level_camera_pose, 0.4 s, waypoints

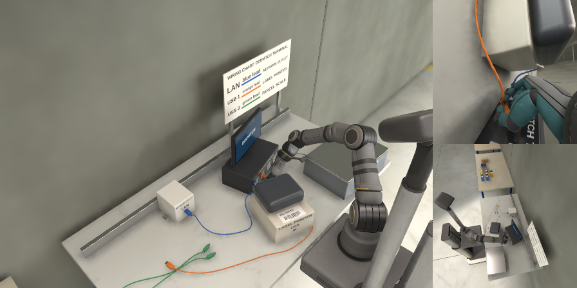R 176 1183 1171, -41 88 23, -48 1 -88, 3, tips 15 26 92, 16 45 93, 5 37 53. Base. Camera 1219, -3 64 77, 100 4 0
R544796543459588523452501412003t500500500i500500500m500500500 B500500500

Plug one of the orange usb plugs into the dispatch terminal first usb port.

R542796544458588522456501410000t504528480i506476477m500501499 B500500499
